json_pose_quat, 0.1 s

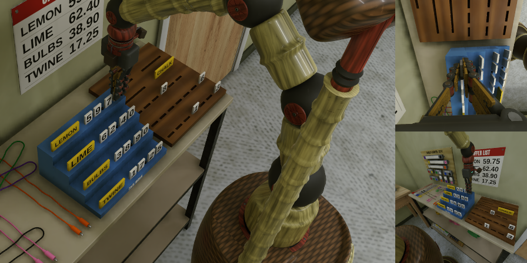R 597 66 159, 0 0 -100, -97 -22 0, 8. Camera -227 766 1302, 39 -52 -76, -66 -73 17
{"arm": {"position": [0.597, 0.066, 0.159], "rotation": [0.001, 0.782, -0.623, -0.001], "gripper": 0.008}}

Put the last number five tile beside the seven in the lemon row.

{"arm": {"position": [0.597, 0.067, 0.159], "rotation": [0.001, 0.782, -0.623, 0.001], "gripper": 0.018}}
